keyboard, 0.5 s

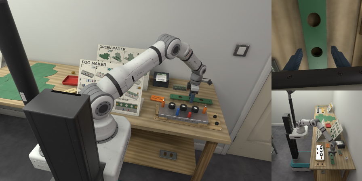R 403 707 942, 0 100 -1, -20 -1 -98, 67. Base. Camera 734, 2 57 82, 100 -3 0

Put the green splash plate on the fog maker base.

> x40
